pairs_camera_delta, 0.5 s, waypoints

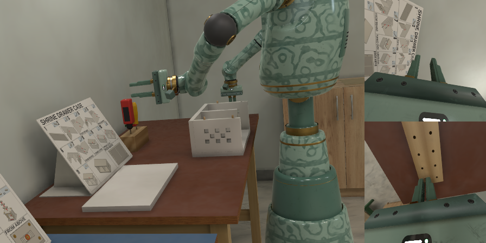R 270 -68 2296, 12 97 21, -97 7 23, 6. L -166 -109 1497, -99 10 10, -12 -97 -20, 26. Base. Camera 1297, -11 -97 -21

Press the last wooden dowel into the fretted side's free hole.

R: position x=-15 y=-117 z=-85 rotation rx=-0.1 ry=+0.0 rz=+0.0 grip=-6 | L: position x=+0 y=+0 z=+0 rotation rx=+0.0 ry=-0.1 rz=+0.0 | base forward=+0 left=+0 turn_left=+0.0
